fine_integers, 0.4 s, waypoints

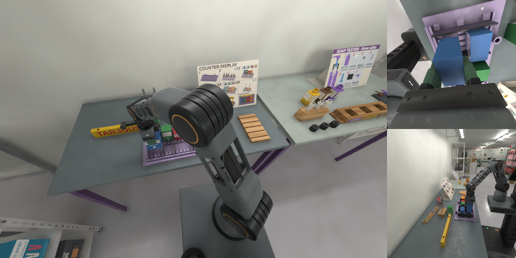R 416 311 150, -1 0 -100, 100 8 -1, 44. Base. Camera 14 157 709, 61 -8 -79, -13 -99 0
41571,31061,14988,-21255,-23110,112,4446,0,0,0

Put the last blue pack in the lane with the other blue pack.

41586,31244,13328,-21204,-23257,45,3856,1,0,-1
